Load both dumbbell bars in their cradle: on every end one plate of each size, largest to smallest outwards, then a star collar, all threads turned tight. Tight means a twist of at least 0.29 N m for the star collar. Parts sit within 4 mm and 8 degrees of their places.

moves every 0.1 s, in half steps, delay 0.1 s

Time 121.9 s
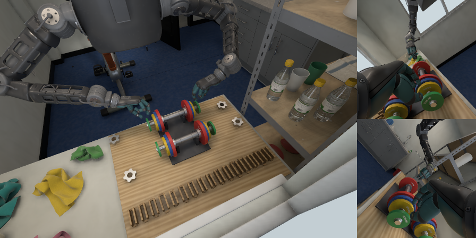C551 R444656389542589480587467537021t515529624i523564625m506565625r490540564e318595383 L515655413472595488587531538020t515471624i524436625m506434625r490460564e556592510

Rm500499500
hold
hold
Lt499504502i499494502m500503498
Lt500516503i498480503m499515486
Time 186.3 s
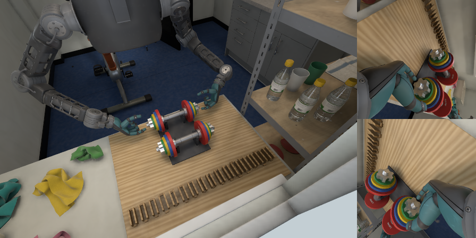C551 R438666385592500539512595471045t515506624i515588625m507544573r490540565e315614411 L520668420408501461476420555044t515494625i515412625m506457574r490460565e502625520

R505410530 L474408521
R510434525 L475432514
R507464513 L486464506
hold
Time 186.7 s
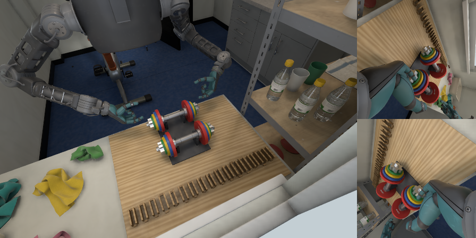C551 R439650390592500539512595471045t515506624i515588625m507543574r490540566e309606410 L515651424408501461476420555045t515494625i515413625m506456574r490460565e498619528

hold
hold
hold
hold
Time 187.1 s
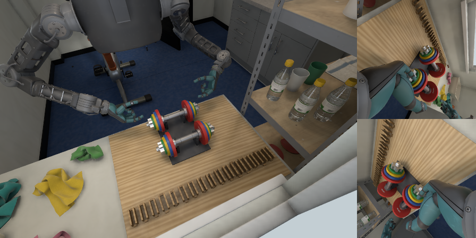C551 R439649390592500539513595472045t515506624i515588625m507543574r490540566e309605410 L515651424408501461476420555045t515494625i515413625m506456574r490460565e498618529

hold
hold
hold
hold
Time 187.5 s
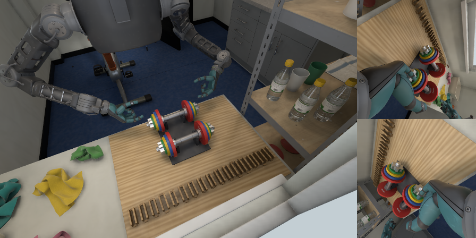C551 R439649390592499539513595472045t515506624i515588625m507543574r490540566e309605410 L515651424408501461476420555045t515494625i515413625m506456574r490460565e498618529

hold
hold
hold
hold
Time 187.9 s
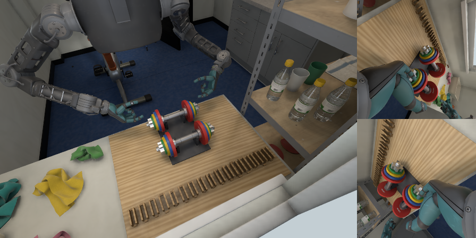C551 R439649390592499539513595472045t515506624i515588625m507543574r490540566e309605410 L515651424408501461476420555045t515494625i515413625m506456574r490460565e498618529

done
